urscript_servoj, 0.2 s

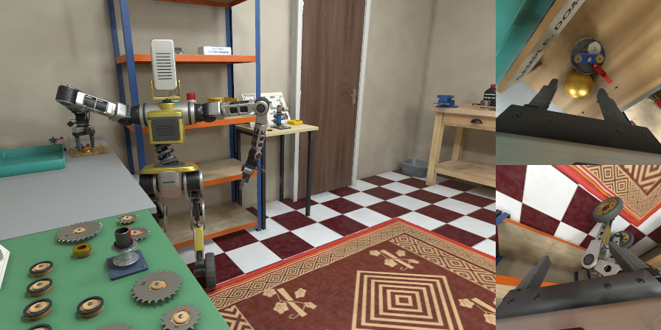R joints 57 110 -137 113 -43 10 -125, 62 -414 602, 14 32 -94, -91 41 0, 110. L joints 55 137 -72 129 -75 70 49, 152 491 857, -1 0 -100, 82 -57 -1, 75. Torso joints 289. Base. Camera -1733 -201 1244, 95 -13 -28, -14 -99 -2
servoj([0.9969, 1.9144, -2.3972, 1.9759, -0.7569, 0.1827, -2.1753]) # right
rq_move(0) # right
servoj([0.9662, 2.3853, -1.2633, 2.2525, -1.3099, 1.2133, 0.8469]) # left
rq_move(82) # left
set_torso([0.289])
set_base([0.000, 0.000, 0.0000])

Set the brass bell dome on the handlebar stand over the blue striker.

servoj([0.9609, 2.3735, -1.2936, 2.2559, -1.3351, 1.1830, 0.8562]) # left
set_base([0.000, 0.000, -0.0003])
